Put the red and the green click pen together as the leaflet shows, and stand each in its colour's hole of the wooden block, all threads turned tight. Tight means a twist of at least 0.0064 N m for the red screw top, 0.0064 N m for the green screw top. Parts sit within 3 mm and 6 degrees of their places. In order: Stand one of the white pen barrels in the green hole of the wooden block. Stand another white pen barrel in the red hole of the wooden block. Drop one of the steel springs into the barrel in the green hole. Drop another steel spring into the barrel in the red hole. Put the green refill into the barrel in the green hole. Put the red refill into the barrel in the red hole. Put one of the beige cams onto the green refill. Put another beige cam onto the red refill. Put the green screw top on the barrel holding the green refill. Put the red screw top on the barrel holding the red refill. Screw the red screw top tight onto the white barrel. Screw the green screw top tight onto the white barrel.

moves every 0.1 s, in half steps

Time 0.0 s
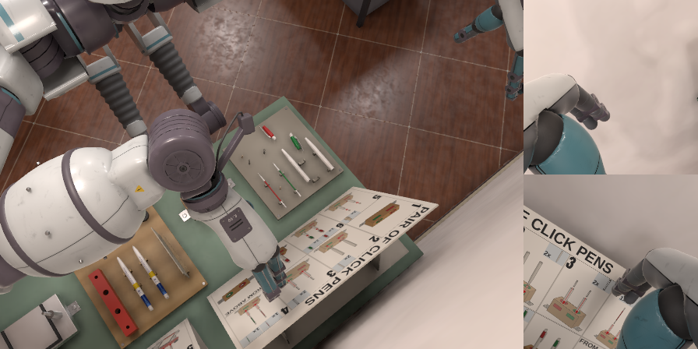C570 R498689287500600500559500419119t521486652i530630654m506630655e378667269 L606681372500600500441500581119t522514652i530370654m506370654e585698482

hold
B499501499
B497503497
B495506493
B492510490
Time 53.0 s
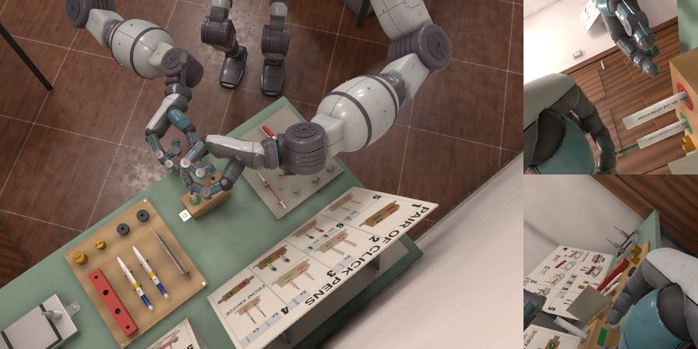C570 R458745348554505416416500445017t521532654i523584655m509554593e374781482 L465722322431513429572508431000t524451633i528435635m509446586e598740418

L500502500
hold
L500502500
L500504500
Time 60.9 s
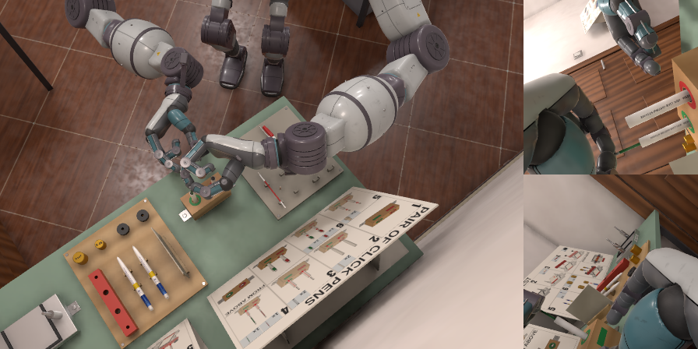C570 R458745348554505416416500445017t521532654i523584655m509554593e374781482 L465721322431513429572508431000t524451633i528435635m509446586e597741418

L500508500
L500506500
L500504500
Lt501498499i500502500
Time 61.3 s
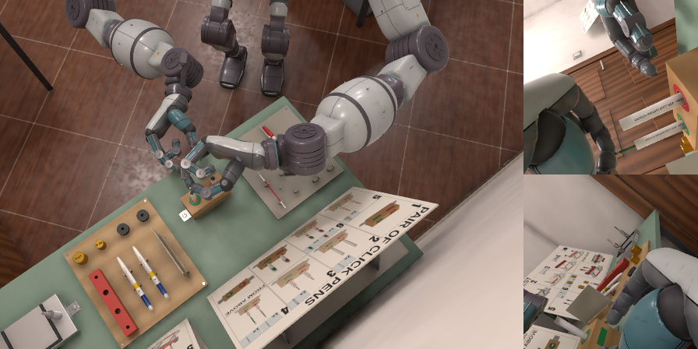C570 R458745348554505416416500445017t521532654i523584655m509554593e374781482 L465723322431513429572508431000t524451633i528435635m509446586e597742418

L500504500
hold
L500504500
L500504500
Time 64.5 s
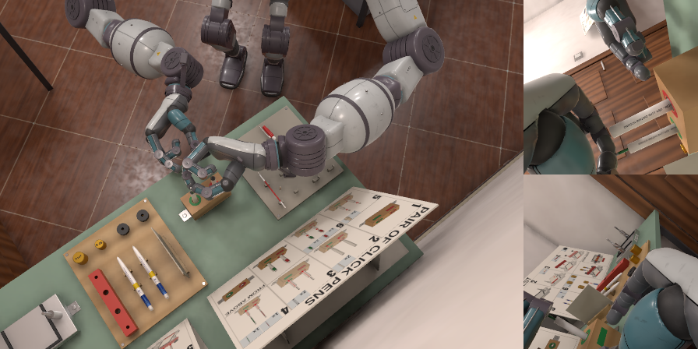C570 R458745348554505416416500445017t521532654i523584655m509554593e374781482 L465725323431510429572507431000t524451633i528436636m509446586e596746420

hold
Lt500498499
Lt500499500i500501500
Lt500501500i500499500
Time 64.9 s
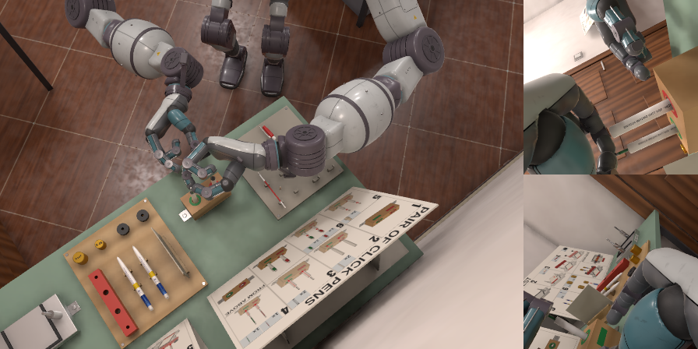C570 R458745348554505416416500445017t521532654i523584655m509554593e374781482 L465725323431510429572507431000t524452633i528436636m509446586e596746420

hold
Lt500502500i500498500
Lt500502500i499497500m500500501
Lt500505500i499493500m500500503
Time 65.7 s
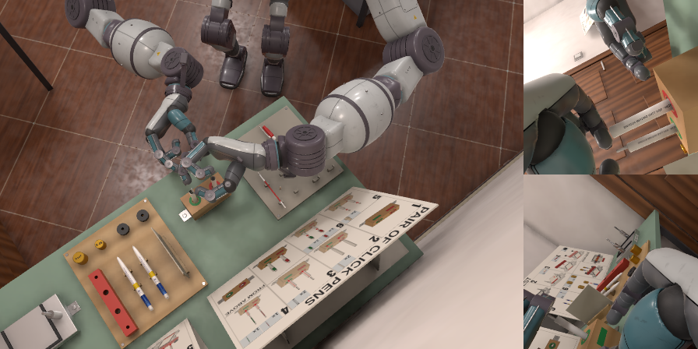C570 R458745348554505416416500445017t521532654i523584655m509554593e374781482 L465725323431510429572507431005t524460633i527424636m509446590e596746420

Lt500499500
L500498500i500500499
L502484501e507486496
L505468503501498498500e517472493
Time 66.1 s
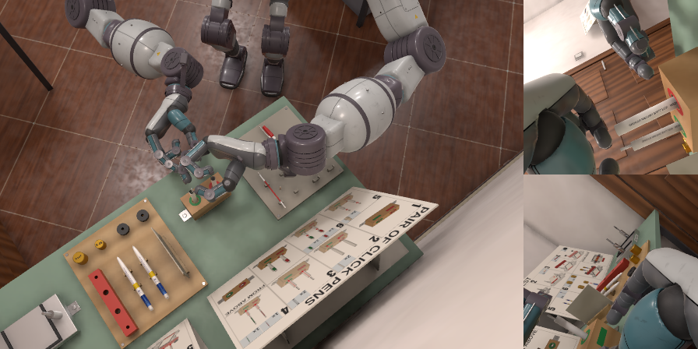C570 R458746348554505416416500445017t521532654i523584655m509554593e374781482 L466722323431510429572507431004t524459633i527424635m509446592e597745420

L518466505509488489500e543436492
L531478506520476482500
L539488505525470478500
L538504504529468477500
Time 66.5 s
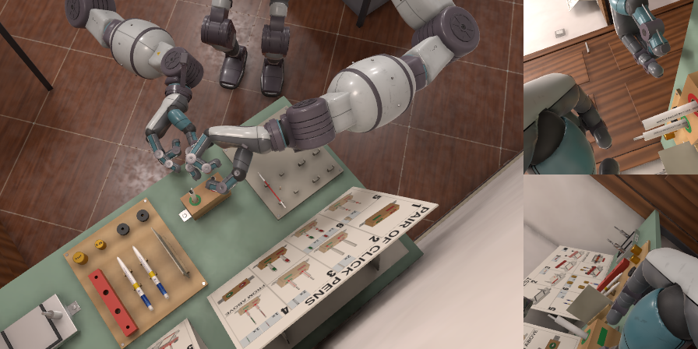C570 R458745348554505416416500445017t521532654i523584655m509554593e374781482 L473719323447529420584506446004t524459633i527424635m509446592e608727418

L540510501532468480500
L539512499532468482500
L541512499535466484500
L543512496539462485500
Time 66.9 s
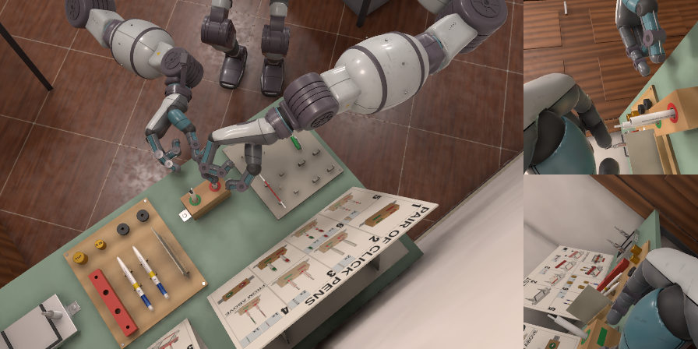C570 R458745348554505416416500445017t521532654i523584655m509554593e374781482 L483723323473554420596505471004t524459633i527424635m509446592e615708418

L544516496544460485500
L546520495545458489500
L546524493544458494500
L548524493545458497500e491478490
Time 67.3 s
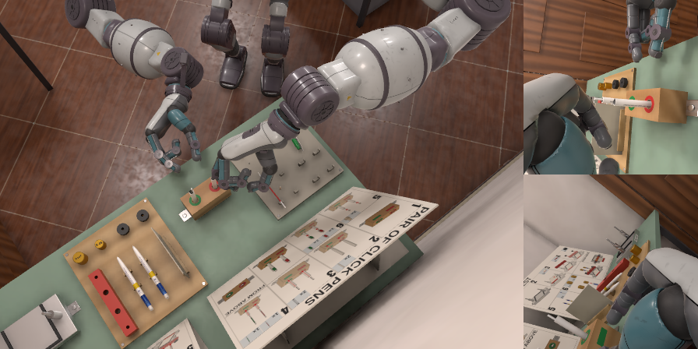C570 R458745348554505416416500446017t521532654i523584655m509554593e374781482 L494729322499578438600504503004t524459633i527424635m509446592e614702416

L548528493546458499500e491478490
L549530490545458504500
L549536490544458508500
L553538489543458511500
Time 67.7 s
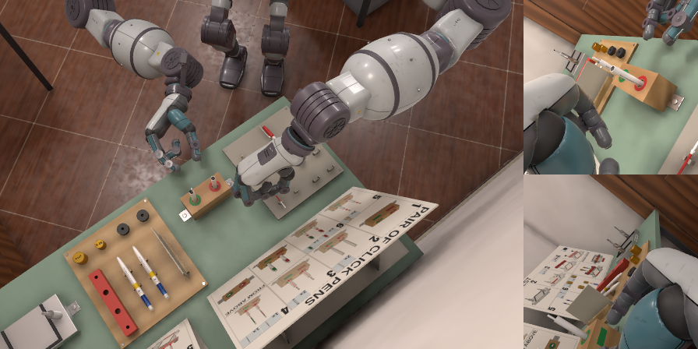C570 R458745348554505416416500445017t521532654i523584655m509554593e374781482 L506736322510595469594502535004t524459633i527424635m509446592e613700414

L554542491541458513500
L554544491538460516500
L548542493532464518500
L532538495520476513500
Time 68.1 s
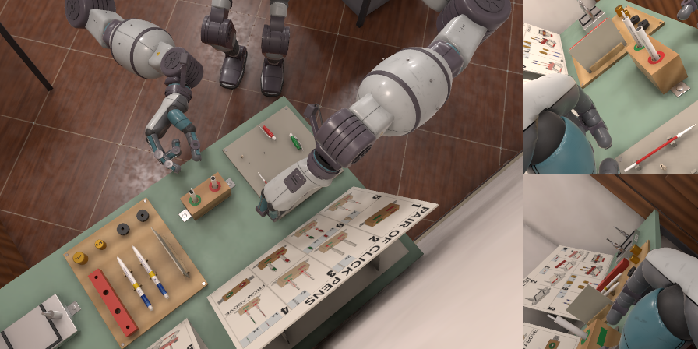C570 R458745348554505416416500445017t521532654i523584655m509554593e374781482 L516746321502600498580500560004t524459633i527424635m509446592e615704416

L518534497510488505500e509508508
L506520498
L500506500500498500500
hold
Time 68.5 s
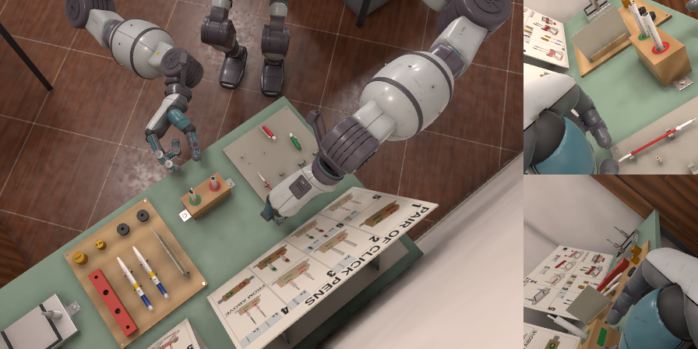C570 R458745348554505416416500445017t521532654i523584655m509554593e374781482 L517750321501600500578499563004t524459633i527424635m509446592e616705417

hold
L497512503499502502500
L491524507
L493530506
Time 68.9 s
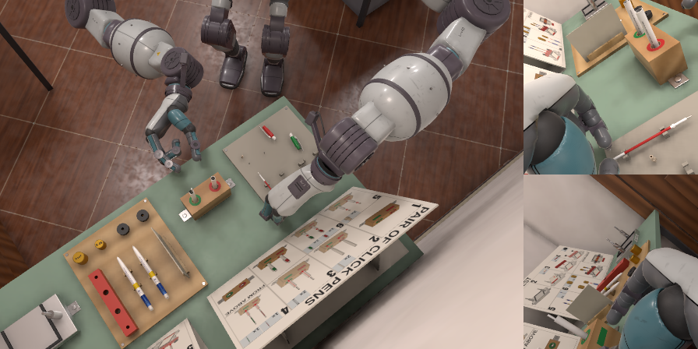C570 R458745348554505416416500445017t521532654i523584655m509554593e374781482 L516753322500600500578500562004t524459633i527424635m509446592e616707418

L495526504500502500500
L498516501
L500506500
hold
hold
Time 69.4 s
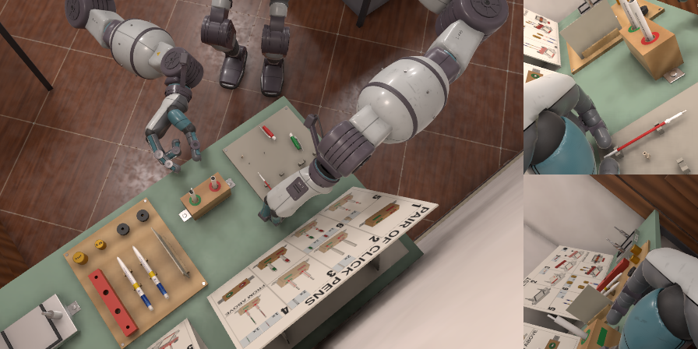C570 R458745348554505416416500445017t521532654i523584655m509554593e374781482 L516756322500600500579500562004t524459633i527424635m509446592e616708418

Lt500498500i500501500
Lt500495500i500504500
hold
Lt500496500i500505500
Lt500497500i501505500
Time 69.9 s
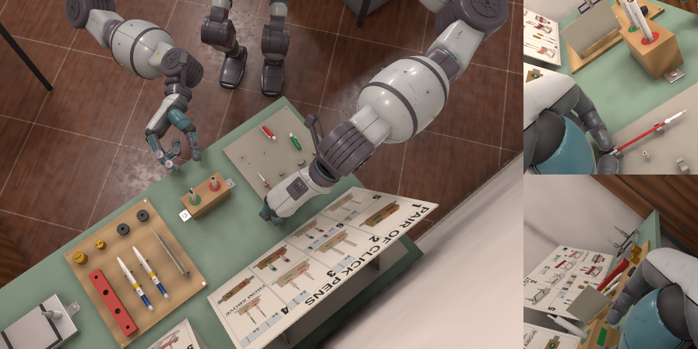C570 R458745348554505416416500445017t521532654i523584655m509554593e374781482 L516756322500600500579500562000t524455633i527428635m509446592e616708418

Lt500497500
Lt500497500i501505500
Lt500496500i500504500
L500498500t500496500i500499500
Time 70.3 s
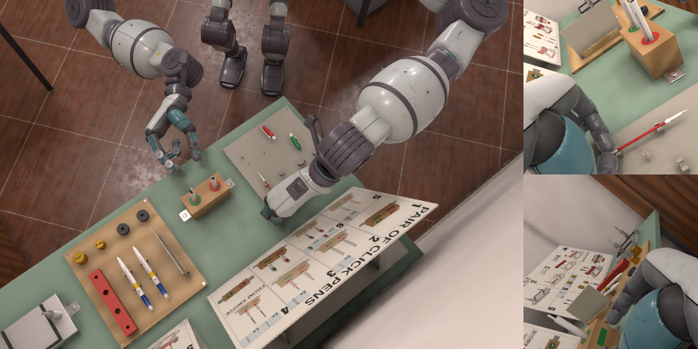C570 R458745348554505416416500445017t521532654i523584655m509554593e374781482 L516756322500600500579500562000t524452634i528433636m509446592e616708418

L500484500t500500499i500501499m500500499
L496464501498502499500t500501499m500500497
L485442506487514491500t500500499i500503499m500500496e498470494
L472428510477526484500m500500496
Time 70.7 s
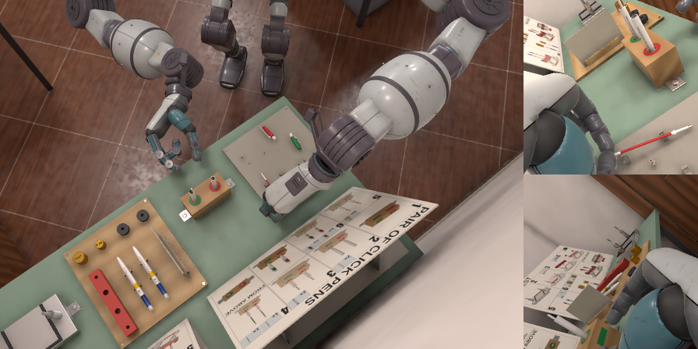C570 R458746348554505416416500445017t521532654i523584655m509554593e374781482 L515751322501600498580501560000t524451633i528433635m509446591e616705417

L462420513467534480500m500500497
L458424514461538480500m500500497
L458424514458542483500
L459426516457542487500e504476501
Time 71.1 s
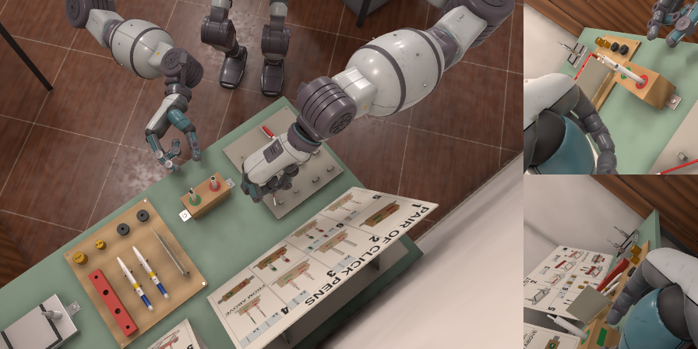C570 R458746348554505416416500445017t521532654i523584655m509554593e374781482 L506731324511593466595501533000t524451633i528434635m509446586e614699416

L461432515455542490500e507480504
L463438515455542494500e513492511
L464444512454540499500e517500514
L464452512455540503500
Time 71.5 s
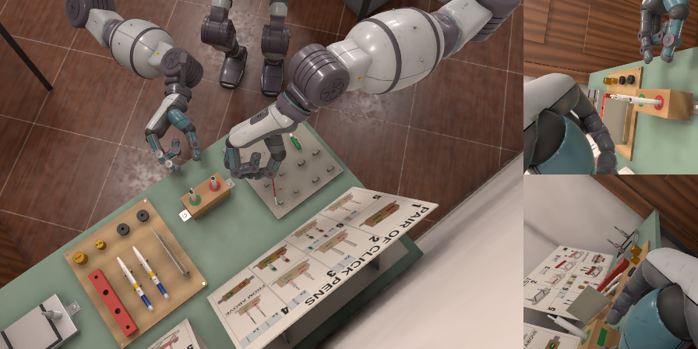C570 R458745348554505416416500445017t521532654i523584655m509554593e374781482 L497716326500575434600502502000t524451633i528434635m509446586e617696418

L464460512456542504500
L465466510455542509500
L467474507456542513500
L467482507459540516500
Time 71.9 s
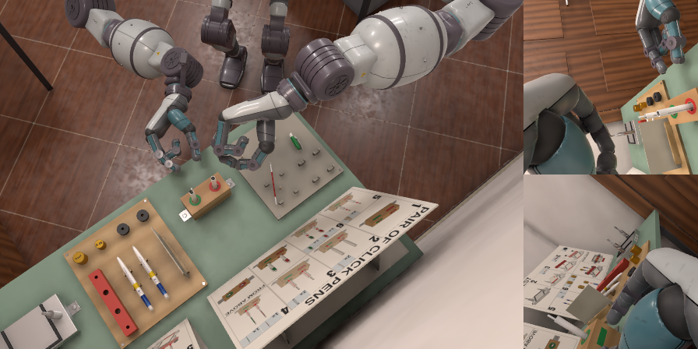C570 R458745348555505416416500445017t521532654i523584655m509554593e374781482 L488707328473549417595501470000t524451633i528434635m509446586e620701421

L471486506463536517500
L474490503468534518500
L475492501470532519500
L473492499471532521500
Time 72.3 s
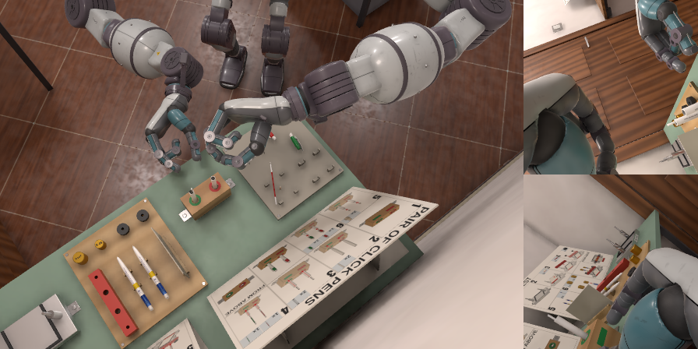C570 R458745348554505416416500445017t521532654i523584655m509554593e374781482 L481703329447522418584502446000t524451633i528434635m509446586e619714423

L473492501471532523500
L479500500479526521500
L487510498486516517500
L492508500492508509500e480536502
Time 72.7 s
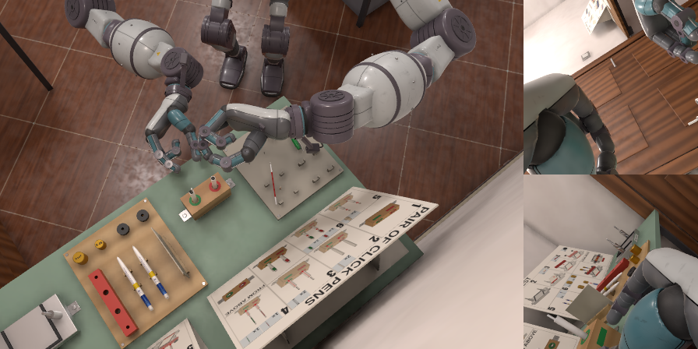C570 R458746348554505416416500445017t521532654i523584655m509554593e374781482 L476702329431501428572502431000t524451633i528434635m509446586e609735422

L496504501
hold
hold
hold
hold
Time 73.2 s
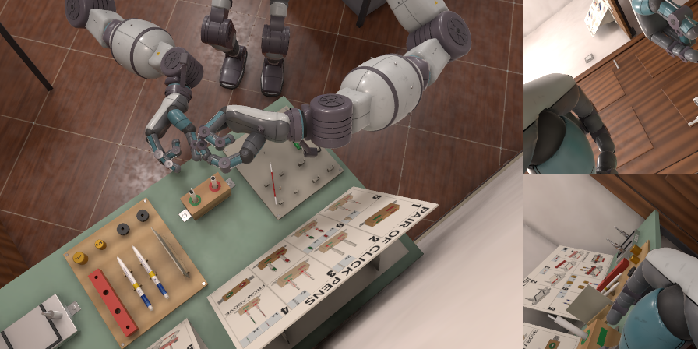C570 R458745348554505416416500445017t521532654i523584655m509554593e374781482 L476702330430500428572502430000t524451633i528434635m509446586e609736422

L506504505509494493500
L513506511516488485500t500502500i499497500m500500503
L521506515523480479500t500506500i499493500
L526512518530476475500t500508500i499492500
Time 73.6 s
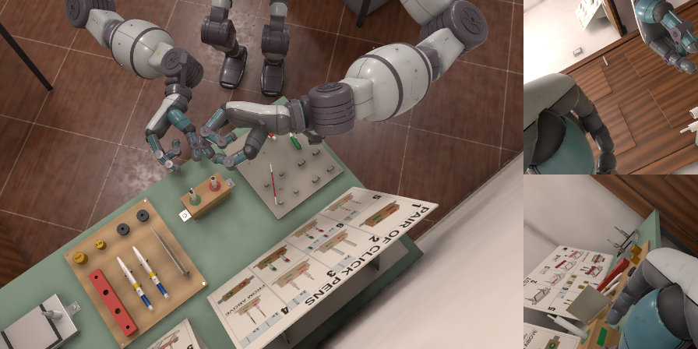C570 R458745348554505416416500445017t521532654i523584655m509554593e374781482 L478704331437514423578502437000t524453633i527431635m509446588e616724423

L528514519536474473500m500500503
L530518516540472472500t500503500e529386498
L532522516544470473500m500500503e515404496
L534524515549468475500m500500503
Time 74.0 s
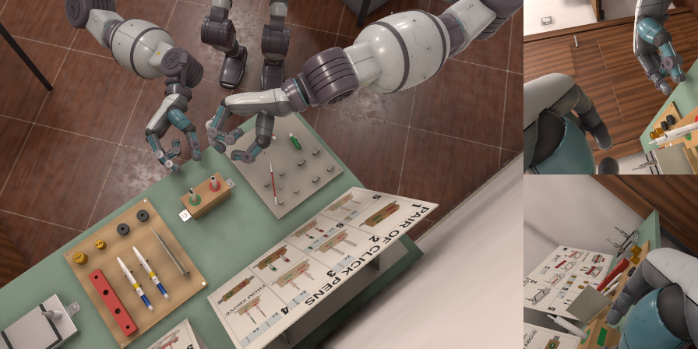C570 R458746348554505416416500446017t521532654i523584655m509554593e374781482 L485709334457542420588501453003t524459633i527425635m509446591e623701423

L534530515552466479500
L534536515555466480500
L535544513556466484500
L534552511557466488500e483478484
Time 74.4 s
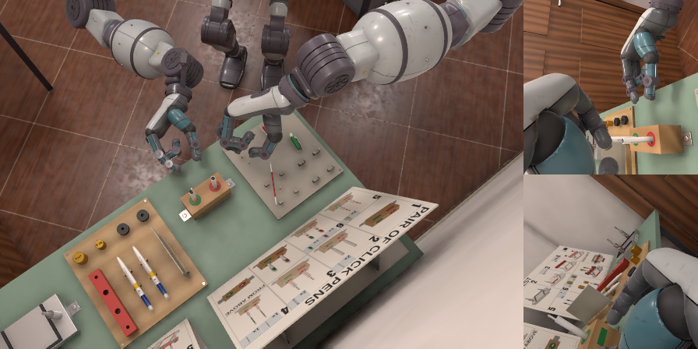C570 R458745348554505416416500446017t521532654i523584655m509554593e374781482 L494719339487578439598501480003t524459633i527425635m509446593e621694421

L536562510557464490500
L536572510557464494500
L536582510556466499500
L538588508552468502500e498524501
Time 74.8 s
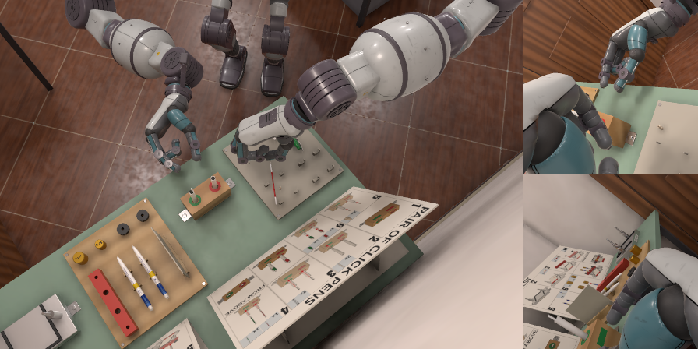C570 R458745348554505416416500446017t521532654i523584655m509554593e374781481 L503735343501597476600500507003t524459633i527425635m509446593e619694419

L533584507545472504500e501524504
L522564504528482504500e504522505
L511544503513492502500e501516502
L502520501
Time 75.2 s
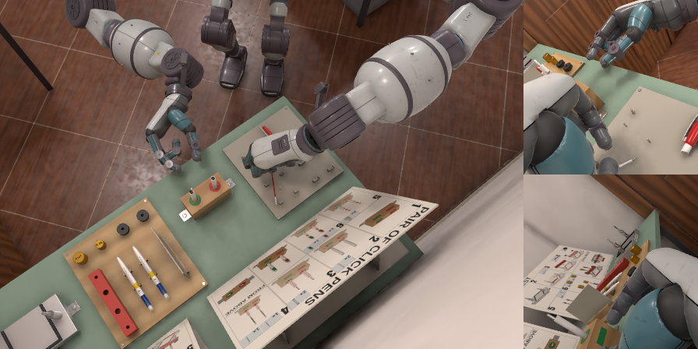C570 R458746348554505416416500445017t521532654i523584655m509554593e374781482 L508750345501600500598499521003t524459633i527425635m509446593e619699420

L500504500
L500500500500500500500
hold
L498504501
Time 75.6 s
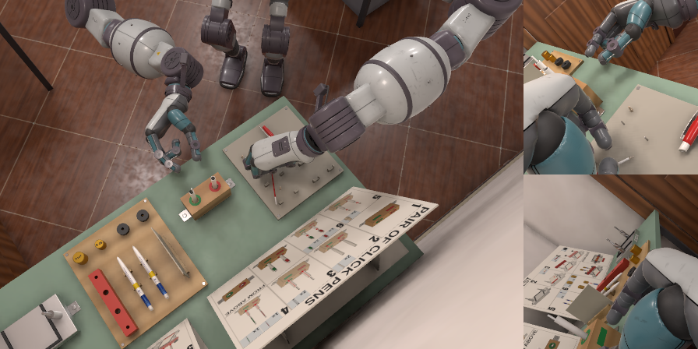C570 R458745348554505416416500445017t521532654i523584655m509554593e374780482 L508751345501600500598499521003t524459633i527425635m509446593e619699420

L498514507500498500500
L497524511
L498528509498498501500
L499526504
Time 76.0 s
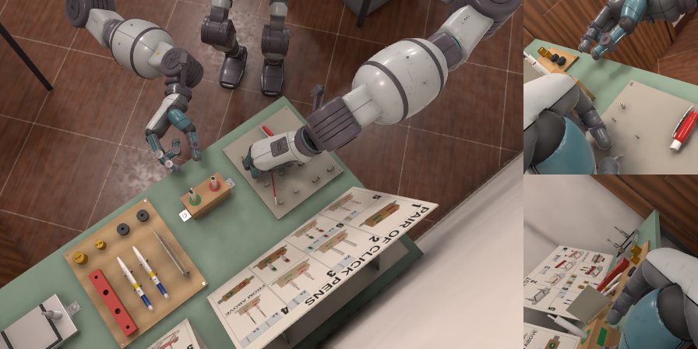C570 R458745348554505416416500445017t521532654i523584655m509554593e374780482 L508756347500600500597500523003t524459633i527425635m509446593e620701421

L501514502
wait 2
L500500500
L500502500
hold
L500502500
L500504500
Li500499501
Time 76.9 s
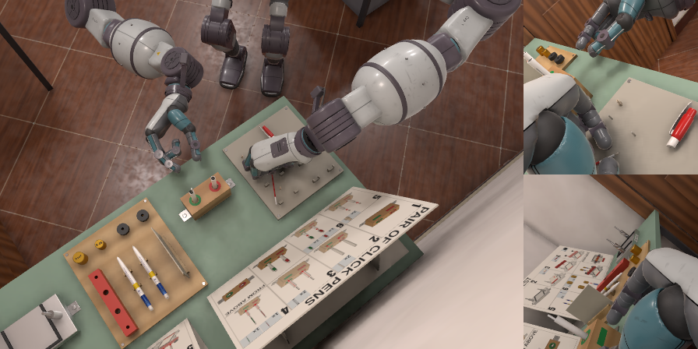C570 R458745348554505416416500445017t521532654i523584655m509554593e374780482 L508757347500600499597500523002t524459633i527426634m509446593e620702421

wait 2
Lt500498500i500501501
Lt500495500i500504501
hold
Lt500496500i500504500
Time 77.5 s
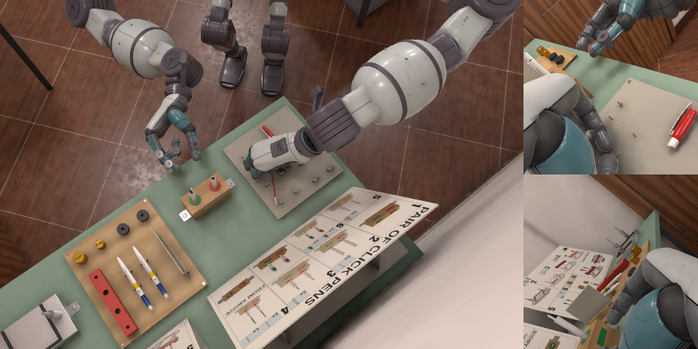C570 R458745348554505416416500445017t521532654i523584655m509554593e374780482 L508757347500600499597500523000t524454633i527429635m509446593e620702421

L502502499t500497500i500504500
Lt500497501i500504501
Lt500497500i500504501
Lt500496500i500503501
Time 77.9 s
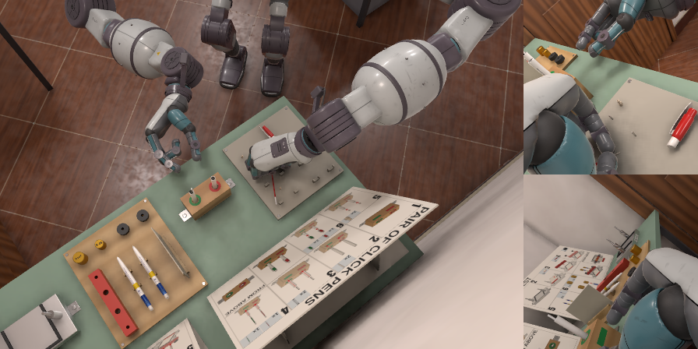C570 R458745348554505416416500445017t521532654i523584655m509554593e374780482 L508757347500600499597500523000t524452634i528433635m509446593e620702421

L500504500t500499499i500501500m500500499
Lt501497498i501502498m500500496
hold
L500502500i500503499m500500496
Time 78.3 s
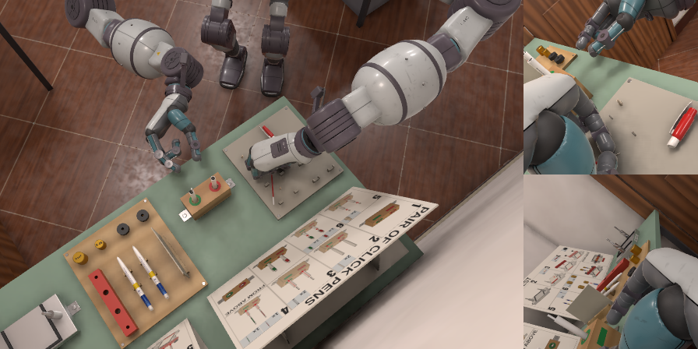C570 R458745348554505416416500445017t521532654i523584655m509554593e374780482 L508757347500600499597500523000t524451633i528434634m509446590e620702421

Lm500500496
Lm500500496
Lm500500496
hold
